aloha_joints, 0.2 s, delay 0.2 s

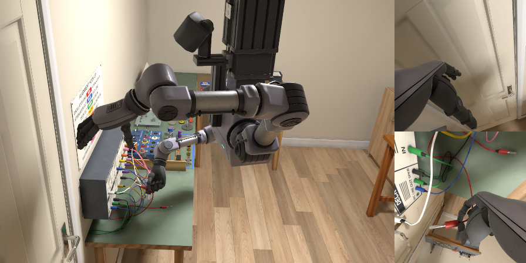R joints -28 33 121 74 -58 126, 339 -214 1023, 49 87 -2, -11 5 -99, 0, tips 13 38 108, 21 52 109, 5 45 63, -12 42 56, -28 40 51. L joints 0 138 86 -22 50 164, 503 367 1620, 13 -18 -98, -98 15 -16, 96, tips 15 12 123, 26 -105 124, 5 -106 125, -16 -106 122, -40 -102 103. Torso joints 655. Base. Camera 502 1241 2103, -23 -86 -47, -97 24 4
[0.000, 2.402, 1.498, -0.387, 0.873, 2.859, 1.00, 0.015, 0.012, 0.123, 0.026, -0.105, 0.124, 0.005, -0.106, 0.125, -0.016, -0.106, 0.122, -0.040, -0.102, 0.103, -0.493, 0.582, 2.119, 1.288, -1.009, 2.196, 0.00, 0.013, 0.038, 0.108, 0.021, 0.052, 0.109, 0.005, 0.045, 0.063, -0.012, 0.042, 0.056, -0.028, 0.040, 0.051, 0.655, 0.000, 0.000, 0.000]

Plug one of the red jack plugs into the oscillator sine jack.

[0.000, 2.402, 1.498, -0.387, 0.873, 2.859, 1.00, 0.015, 0.012, 0.123, 0.026, -0.105, 0.124, 0.005, -0.106, 0.125, -0.016, -0.106, 0.122, -0.040, -0.102, 0.103, -0.333, 0.508, 2.072, 1.254, -1.088, 2.755, 0.00, 0.017, 0.050, 0.102, 0.020, 0.042, 0.102, 0.005, 0.045, 0.063, -0.012, 0.042, 0.056, -0.027, 0.039, 0.052, 0.655, 0.000, 0.000, 0.000]
